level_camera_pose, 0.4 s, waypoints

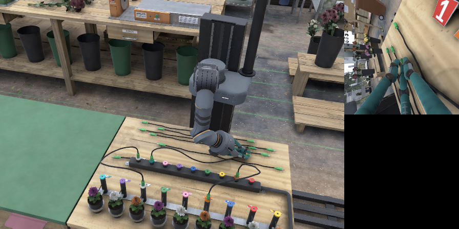R 365 1031 984, 77 60 20, -8 41 -91, 15. Base. Camera 1861, 1 63 78, 100 -2 0
R591758496577560520492541409015 B500500500

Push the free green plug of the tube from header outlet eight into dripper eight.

R566733485544587520498524403000
